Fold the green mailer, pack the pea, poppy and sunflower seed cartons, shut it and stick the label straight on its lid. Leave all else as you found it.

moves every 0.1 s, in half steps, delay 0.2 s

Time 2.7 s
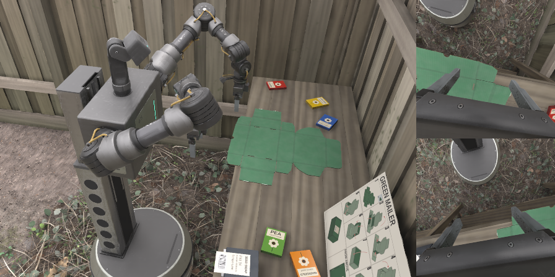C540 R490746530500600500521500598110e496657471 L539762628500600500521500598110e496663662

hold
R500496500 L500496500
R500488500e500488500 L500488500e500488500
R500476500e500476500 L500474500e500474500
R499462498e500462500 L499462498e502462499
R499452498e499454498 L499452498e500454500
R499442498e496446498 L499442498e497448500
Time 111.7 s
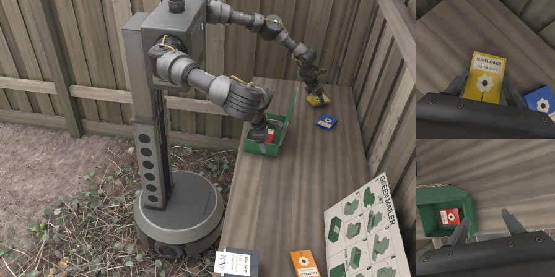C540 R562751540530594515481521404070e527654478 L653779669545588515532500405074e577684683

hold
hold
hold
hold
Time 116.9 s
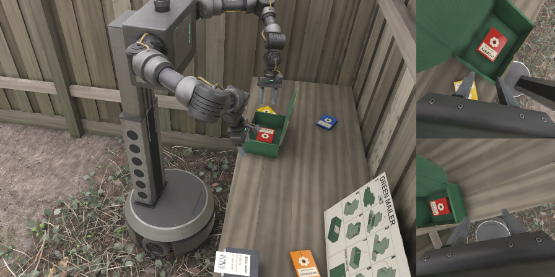C540 R541751534531594512472521406070e501654476 L574755622495593463401491491048e568661701

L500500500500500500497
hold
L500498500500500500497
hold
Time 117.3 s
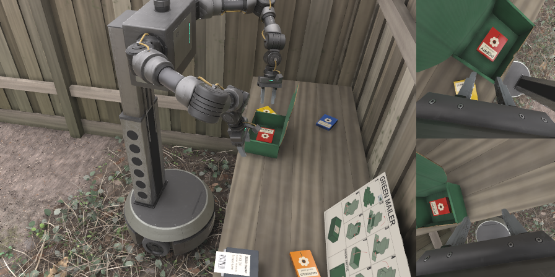C540 R541751534531594512472521406070e501654476 L574756622495593463401491491042e568661701

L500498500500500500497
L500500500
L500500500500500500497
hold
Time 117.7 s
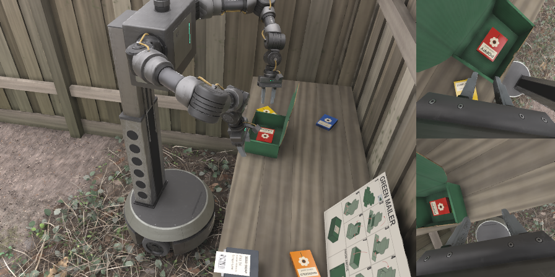C540 R541751534531594512473521406070e501654476 L574755622495593463401491491036e568661701

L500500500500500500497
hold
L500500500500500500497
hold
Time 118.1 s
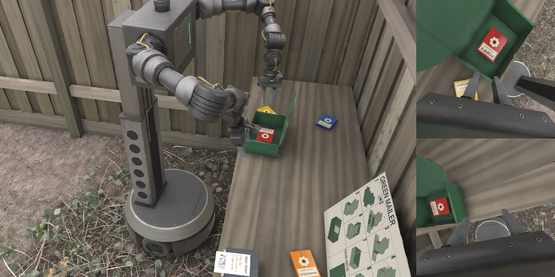C540 R541751534531594512473521406070e501654476 L574755622495593463401491491030e568661701

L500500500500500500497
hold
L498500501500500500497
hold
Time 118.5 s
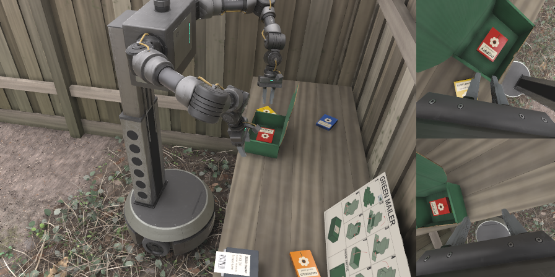C540 R541751534531594512473521406070e501654476 L574755622495593463401491491024e568661701

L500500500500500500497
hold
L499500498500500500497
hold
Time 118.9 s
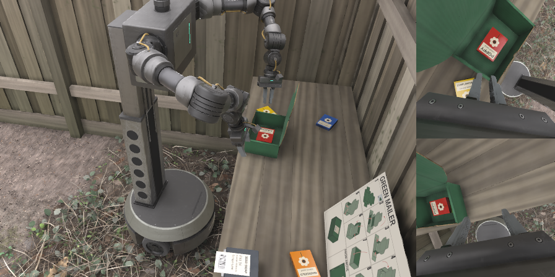C540 R541751534531594512473521406070e501654476 L574755622495593463401491491018e568661701

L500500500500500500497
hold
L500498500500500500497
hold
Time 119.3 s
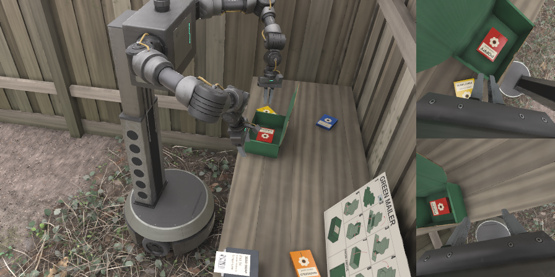C540 R541751534531594512472521406070e501654476 L574756622495593463401491491012e568661701

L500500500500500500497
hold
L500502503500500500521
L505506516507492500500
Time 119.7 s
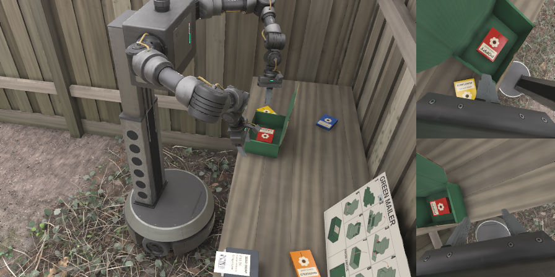C540 R541751534531594512472521406070e501654476 L574755622495593463401491491000e568661701

L509514536516484501540
L514518545521478502537
L513520548523478500540
L513518548523478500529
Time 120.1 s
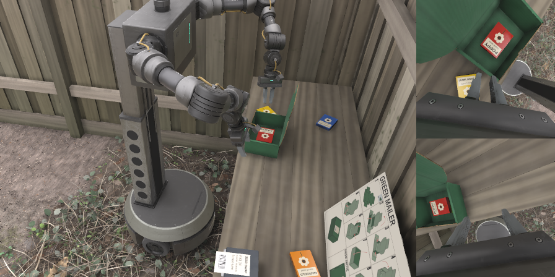C540 R541751534531594512472521406070e501654476 L575758627497596471402491481034e568661701

L513518548524478502535
L514518549524478502500
L513520548523478500528
L513520548523478500500
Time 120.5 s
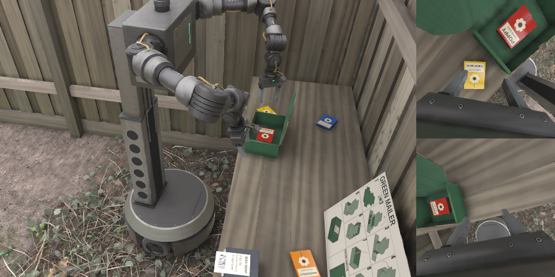C540 R541751534531594512472521406070e501654476 L578761637499599486406494465084e569660698

L512518546521480502500
L508510531516486501500
hold
L500500503
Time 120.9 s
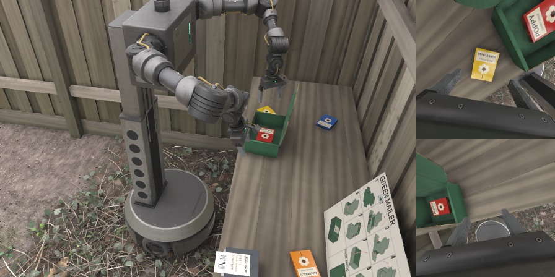C540 R541751534531594512472521406070e501654476 L580765645500600498411499454105e570661696

hold
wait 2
L500526497
L498550494500502500500e503528480
L496566495
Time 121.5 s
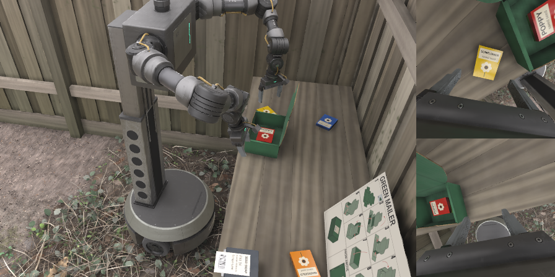C540 R541751534531594512473521406070e501654476 L580765646500600500412500452105e570661695

L499562496500502500497
L499562498500502500497
L499558498
L499554498
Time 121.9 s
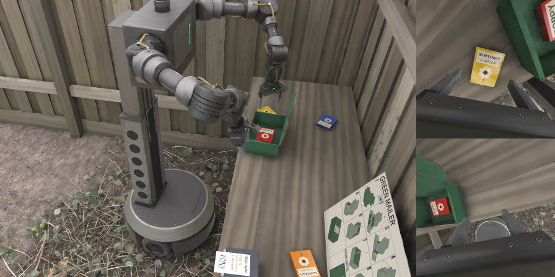C540 R541751534531594512472521406070e501654475 L580776645500600500412500453105e570668691

L500546497499500498497
L500528500
L500510500500500500497
L500500500
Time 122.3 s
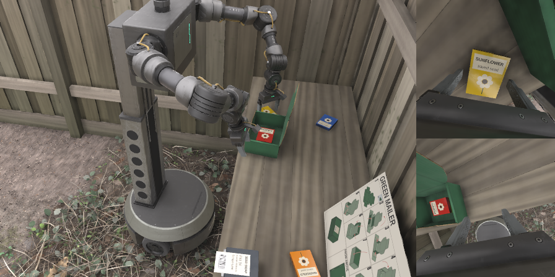C540 R541751534531594512472521406070e501654475 L580787644500600500411500454099e569676688

L500500500500500500497
hold
L500498500500500500497
hold
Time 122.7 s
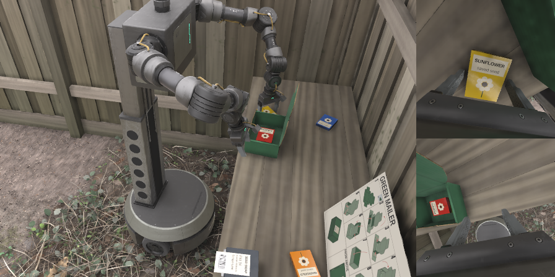C540 R541751534531594512473521406070e501654475 L580788644500600500411500454093e569677688

L498498501500500500497
L498500501
L500500500500500500497
hold
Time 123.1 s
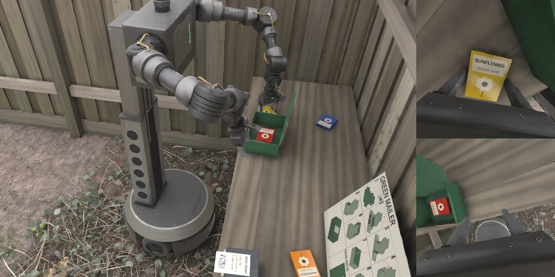C540 R541751534531594512472521406070e501654475 L580788644500600500411500454087e569677688

L500500500
L500500500500500500497
hold
L500500500500500500497
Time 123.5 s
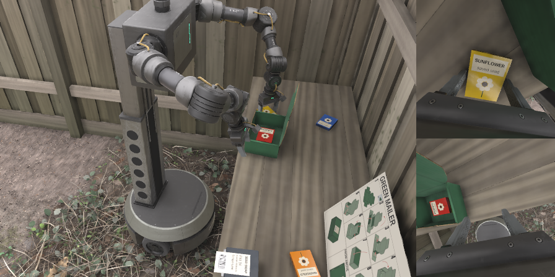C540 R541751534531594512472521406070e501654475 L580788644500600500411500454081e569677688

hold
L500500500500500500497
hold
L500500500500500500497
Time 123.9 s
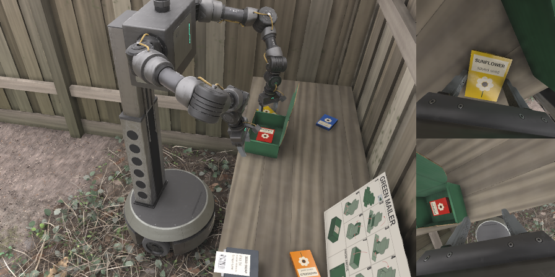C540 R541751534531594512473521406070e501654475 L580788644500600500411500454078e569677688

hold
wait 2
L500454500
L500408500
L499380496
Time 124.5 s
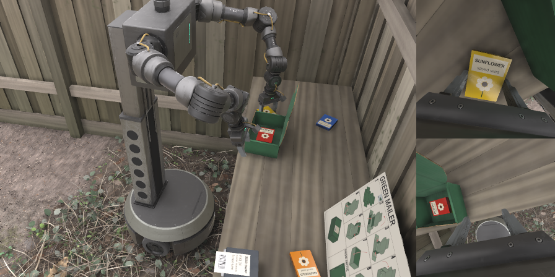C540 R541751534531594512472521406070e501654475 L580786644499600500411500454074e569675689

L494390489500506500500e504420515
L491416464500518500500e507440482
L485444436500534500500e512460449
L476476408501548502500e514482415
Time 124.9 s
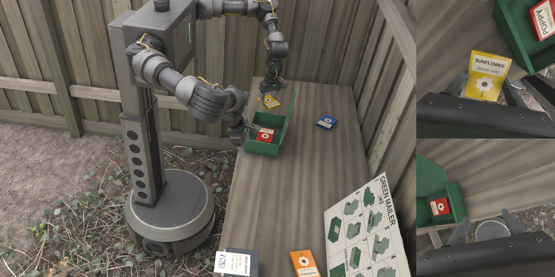C540 R541751534531594512472521406070e501654475 L580766643500600500410500456074e570664692

L474490392500556500500e508488397
L471498384500560500500
L469498386500560500500
L469498386500560500500
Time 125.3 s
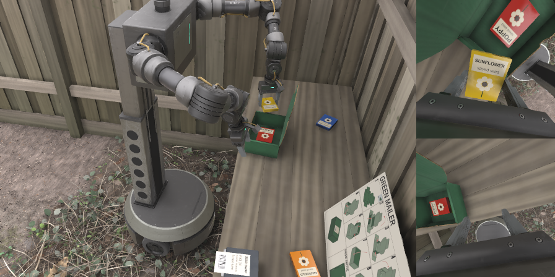C540 R541751534531594512472521406070e501654476 L575762625500600500401500488074e572658678

L471500392500556500500
L480500427500538500500
hold
hold
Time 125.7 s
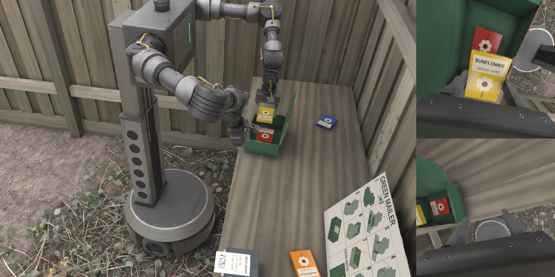C540 R541751534531594512472521406070e501654476 L569761602500600501404500529074e570658652

L501500504
hold
hold
hold
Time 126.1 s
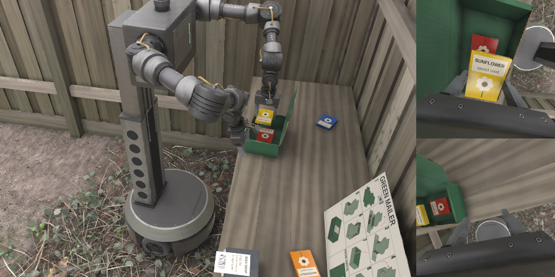C540 R541751535531594512473521406070e501654476 L569761602500600500405500530074e570658652

hold
L500500500
hold
hold
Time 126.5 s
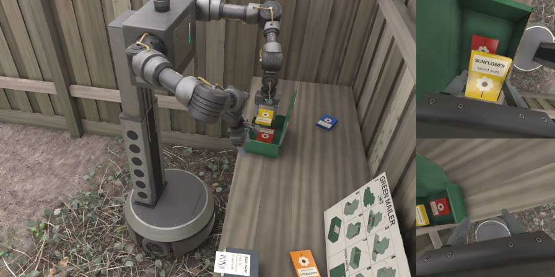C540 R541751534531594512473521406070e501654476 L569761601500600500405500530074e570658652

hold
L501526474
L502554453
L504574452
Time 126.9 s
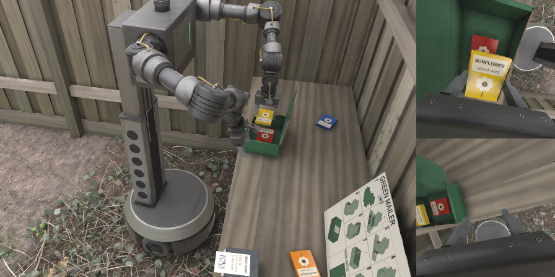C540 R541751534531594512472521406070e501654476 L569762601500600500404500530074e570658652

L507570470
L506562488
L502550496499500498517
L500530500
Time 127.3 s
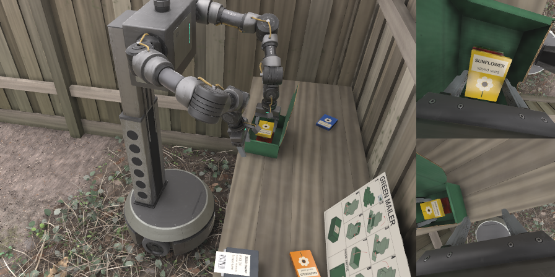C540 R541751534531594512472521406070e501654476 L570775593500600501405499530074e566668643

hold
hold
hold
hold
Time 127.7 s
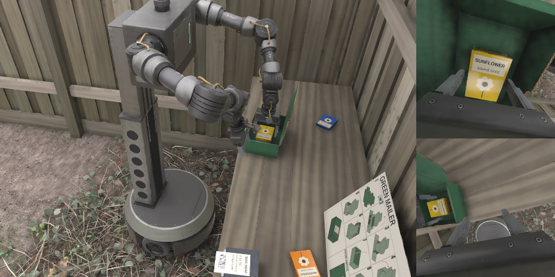C540 R541751534531594512473521406070e501654476 L570780593500600500405500530091e565673641

hold
hold
hold
L501500502
hold
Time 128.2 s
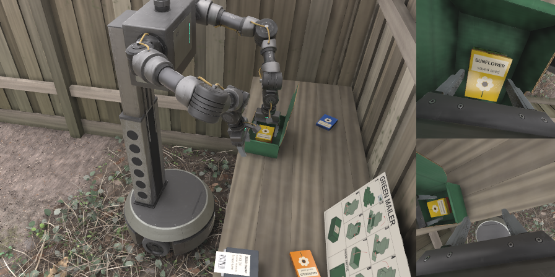C540 R541751534531594512472521406070e501654476 L570780593500600500404500530091e565673641

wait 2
R522484509490476500497 L491454504
R543470518483452500500 L485408506498500501497
R558458524477438500500 L490378513494498499500
R558458524476436501497 L499382526490494500500
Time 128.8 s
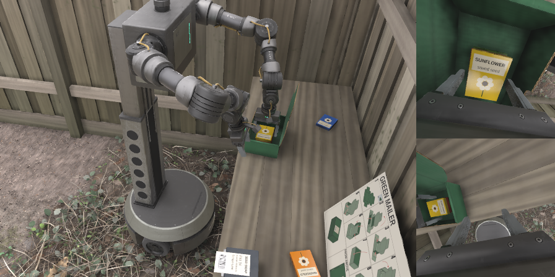C540 R542751534530595512477519405069e502653476 L570778594500600500404500529091e566672642

R558456524476436501500e545448556 L512384533484490499497e522414586
R557456522477436502497e543446560 L524388542483490498500
R556456521478436504500 L535398556490494490497
R556458521476438505497 L542410569503500480500
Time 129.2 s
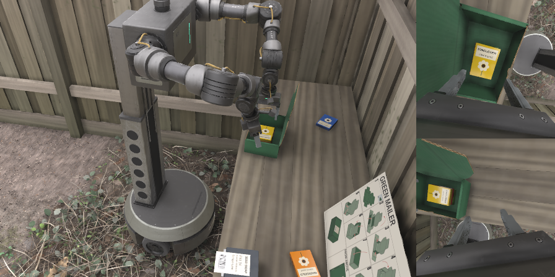C540 R553743539526596509519504402064e511645486 L570755597501600494404503526085e570655654

R556460521478438504500 L550422577515506474497
R554464519478438504497 L558434581521508472500
R556472518479436506500 L575452574516506481497
R556482521480436507497 L589470558506504495500
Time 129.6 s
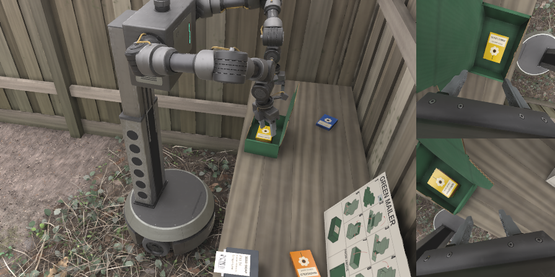C540 R564734543520598503558491419058e518635499 L578737610513599493404514525079e570639668

R557490522482434509500 L605486546499502508497
R556494521483438508497 L605494536494502515500
R537494512491460504500 L570498520494500512497
R515496504496482501497 L529498506
